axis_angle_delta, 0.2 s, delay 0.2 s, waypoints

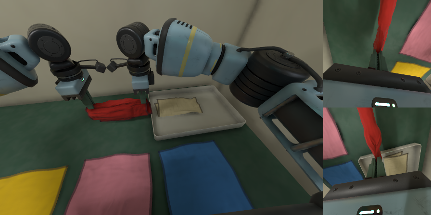R 552 36 158, 4 2 -100, 100 7 4, 3. L 538 232 158, 3 0 -100, -100 -8 -3, 3. Base. Head -5 45. Camera 217 -7 442, 70 -6 -71, -9 -100 0

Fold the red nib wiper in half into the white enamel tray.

right position: 0.7 -1.5 2.4; rotation: -0.03 -0.94 0.33 1.4; gripper: 0.1
left position: 0.5 -1.4 2.4; rotation: 0.13 -0.97 0.21 1.9; gripper: 0.0
base: 0.0 0.0 0.0
head: 0.2 0.0
